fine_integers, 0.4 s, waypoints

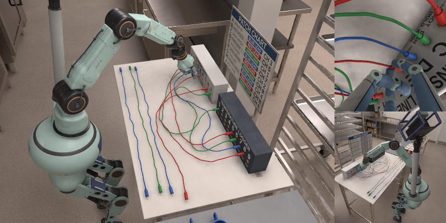R 590 217 53, 43 0 -90, 90 0 43, 20, tips 0 29 103, 11 6 148, -11 5 148. Base. Camera 131 -1050 1037, 18 71 -68, 97 -24 0
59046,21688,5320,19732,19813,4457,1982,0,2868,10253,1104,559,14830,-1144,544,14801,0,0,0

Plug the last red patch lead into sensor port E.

59049,21689,5300,19733,19814,4454,1118,0,2858,10260,-721,-99,13982,662,21,14126,9,0,-1
